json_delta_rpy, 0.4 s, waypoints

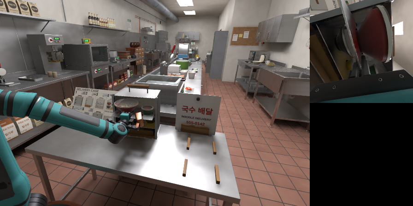R 492 -425 192, 99 -12 -1, 1 0 100, 3. Base. Camera -412 -630 634, 93 5 -36, 6 -100 1

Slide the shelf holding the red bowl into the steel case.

{"arm": {"position": {"x": 70.5, "y": -5.7, "z": 0.0}, "rotation": {"roll": -0.2, "pitch": -1.9, "yaw": -0.3}, "grip": 0.00}, "base": {"forward": -0.3, "left": -0.1, "turn_left": 0.0}}
